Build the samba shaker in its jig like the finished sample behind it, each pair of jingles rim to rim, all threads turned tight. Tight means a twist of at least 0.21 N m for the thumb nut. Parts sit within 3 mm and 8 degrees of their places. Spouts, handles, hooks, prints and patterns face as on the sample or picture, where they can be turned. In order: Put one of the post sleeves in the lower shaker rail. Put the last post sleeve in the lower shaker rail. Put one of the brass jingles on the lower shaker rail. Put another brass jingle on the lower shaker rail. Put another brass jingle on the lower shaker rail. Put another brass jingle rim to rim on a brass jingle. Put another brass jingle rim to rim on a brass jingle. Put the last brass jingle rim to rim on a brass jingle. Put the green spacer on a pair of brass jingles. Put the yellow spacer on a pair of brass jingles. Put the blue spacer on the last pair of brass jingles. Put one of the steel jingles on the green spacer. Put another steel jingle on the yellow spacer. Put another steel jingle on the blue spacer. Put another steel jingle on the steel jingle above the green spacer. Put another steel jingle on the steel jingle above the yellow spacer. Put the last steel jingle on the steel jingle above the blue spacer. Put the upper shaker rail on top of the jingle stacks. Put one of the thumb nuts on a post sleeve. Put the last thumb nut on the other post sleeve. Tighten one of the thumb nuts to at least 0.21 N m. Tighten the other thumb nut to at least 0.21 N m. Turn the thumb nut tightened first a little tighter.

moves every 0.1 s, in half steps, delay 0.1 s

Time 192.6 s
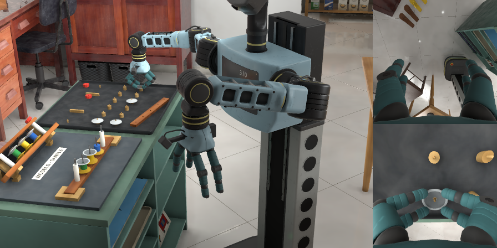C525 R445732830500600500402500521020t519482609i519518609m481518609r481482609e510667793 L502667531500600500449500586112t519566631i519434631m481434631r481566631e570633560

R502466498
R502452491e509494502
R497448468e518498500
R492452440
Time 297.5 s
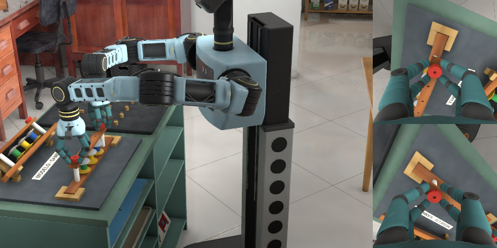C525 R422708690500600500556500417018t519483631i519517631m481517631r481483631e442666763 L409708633500600500402500479018t518517631i519483631m481483631r481517631e478640600

R502500502500348500500 L502498500500348500500
R502500502500348500500 L502498500500350500500
R502500502500348500500 L504500499500350500500
R502500500500348500500 L502500500500350500500e500486518
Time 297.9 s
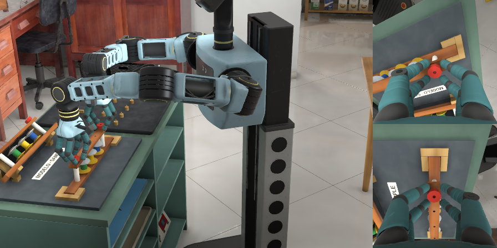C525 R422708691500600499600500491018t519483631i519517631m481517631r481483631e442666763 L409708633500600500454500411018t518517631i519483631m481483631r481517631e478638601

R502500500500346500500t500505500i500495500m500495500r500505500e497490496 L502498500500350500500t500495500i500506500m500505500r500495500
R502498500500346502500 L502498500500350500500
R502498500500356502500t500505500m500495500r500505500 L504498499500358500500t500495500i500506500r500495500
R504498499500398500500t500505500i500495500m500495500r500505500 L504498499500398500500t500495500i500506500m500505500r500495500
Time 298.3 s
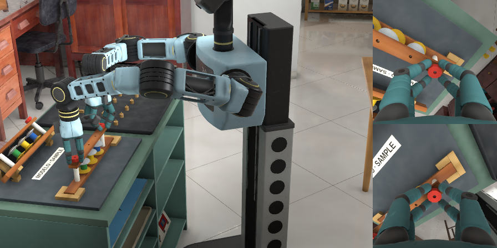C525 R422708691500600500569500572011t519487631i519514631m481514631r481486631e442665763 L409708633500600500539500408010t518513631i519487631m481487631r481514631e478635604

R502500500500444500500t500505500i500495500m500495500r500505500 L502500500500446500500t500495500i500506500m500505500r500495500
Rt500505500i500495500m500495500r500505500 Lt500495500i500506500r500495500
Rt500506500i500495500m500495500r500505500 Lt500495500i500505500m500505500r500495500
Ri500499500m500495500r500505500 L504498499t500495500m500505500r500495500
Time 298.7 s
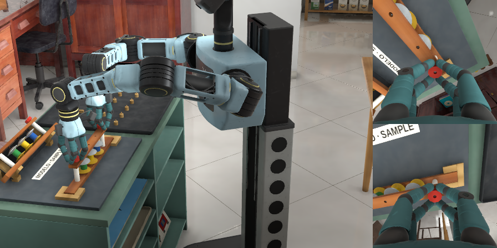C525 R421708691501600500540500592002t519491632i519509631m481509631r481491631e442664763 L409708633500600500567500426000t518509631i519492632m481491631r481509631e478633605

R504498499t500505498i500493497m500493497r500507497 Lt500496498i500506497m500504498r500495498
Rt500508495i500487493m500488493r500512493 Lt500491496i500514494m500511495r500488495
R504498499500526500500t500512493i500481490m500482489r500518489 L502500500500524500500t500489494i500517491m500515492r500484492
R502498502500570500500t500507496i500488494m500489494r500512494 L502498500500566500500t500489495m500514493r500485493
